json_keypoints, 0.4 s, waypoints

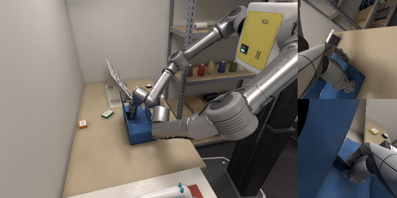R 702 -169 36, 15 12 -98, 15 -98 -9, 0, tips 18 45 133, 27 61 137, 6 57 134, -11 52 130. L 561 15 65, 27 -11 -96, 27 96 -3, 95, tips 14 -20 134, 26 -97 134, 4 -165 110, -19 -156 105. Base. Camera 643 725 700, -6 -86 -51, -100 7 0
{"right": {"points": [684.0, -183.2, 154.1, 700.6, -159.4, 37.2, 703.7, -179.1, 35.4], "thumb": [17.7, 44.9, 132.8], "index": [26.7, 60.5, 137.3], "middle": [6.5, 56.9, 133.9], "ring": [-11.1, 51.7, 129.8]}, "left": {"points": [529.3, 28.2, 180.0, 576.8, 70.8, 63.2, 545.8, -40.2, 67.0], "thumb": [13.6, -19.8, 133.8], "index": [26.4, -97.3, 134.2], "middle": [4.0, -165.5, 109.7], "ring": [-18.7, -156.1, 105.3]}, "base": [0.0, 0.0, 0.000]}

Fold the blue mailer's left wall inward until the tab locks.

{"right": {"points": [686.1, -182.6, 149.3, 700.2, -157.7, 32.3, 703.4, -177.4, 30.2], "thumb": [26.7, 66.7, 123.2], "index": [21.8, 41.1, 129.5], "middle": [6.3, 53.3, 132.5], "ring": [-11.0, 49.4, 128.7]}, "left": {"points": [530.7, 32.1, 179.5, 575.1, 60.5, 61.6, 551.7, -31.5, 69.1], "thumb": [13.6, -21.2, 133.6], "index": [24.2, -77.2, 134.7], "middle": [4.0, -164.0, 111.1], "ring": [-18.6, -156.0, 105.7]}, "base": [0.0, -0.2, 0.000]}
